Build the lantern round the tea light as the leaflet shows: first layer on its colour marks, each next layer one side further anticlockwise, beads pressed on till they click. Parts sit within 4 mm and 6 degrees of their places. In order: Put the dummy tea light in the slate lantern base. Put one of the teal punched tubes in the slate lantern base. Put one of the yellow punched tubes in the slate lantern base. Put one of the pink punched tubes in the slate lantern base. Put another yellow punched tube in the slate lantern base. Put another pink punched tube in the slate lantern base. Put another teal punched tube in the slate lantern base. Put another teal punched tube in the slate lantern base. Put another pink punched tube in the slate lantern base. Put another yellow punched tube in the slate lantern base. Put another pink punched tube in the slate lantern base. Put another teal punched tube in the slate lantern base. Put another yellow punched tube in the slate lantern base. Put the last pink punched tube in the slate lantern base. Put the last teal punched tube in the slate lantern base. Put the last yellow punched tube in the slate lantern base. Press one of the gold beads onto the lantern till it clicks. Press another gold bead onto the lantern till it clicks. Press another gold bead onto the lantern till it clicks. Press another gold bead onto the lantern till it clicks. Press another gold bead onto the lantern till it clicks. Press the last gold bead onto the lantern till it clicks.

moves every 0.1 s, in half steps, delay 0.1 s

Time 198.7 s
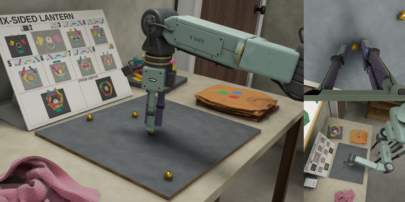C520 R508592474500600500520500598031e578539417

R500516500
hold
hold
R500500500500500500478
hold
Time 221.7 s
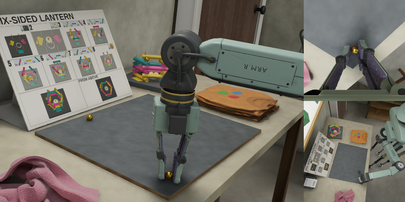C520 R517595422500600500600500505016e606541409

hold
hold
hold
hold
R500486500
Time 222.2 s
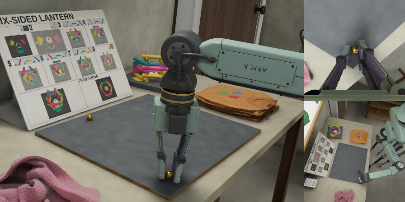C520 R517595422500600500600500505015e606541409

R499468501
R498440510
R497420523
R493420548500502500500
R490434573
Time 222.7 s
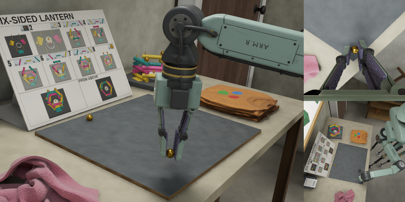C520 R517582425500600500600500505015e605535409

R488458594501504499500
R486478604
R485490606500502500500
R483492607500502500500
R484492611501504501500
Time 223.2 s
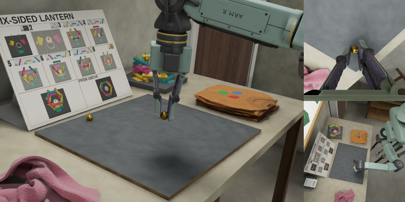C520 R513573451500600499600500503015e595527413

R484494609501504501500
R484494609
R484494609501504499500
R484492609
R486492610
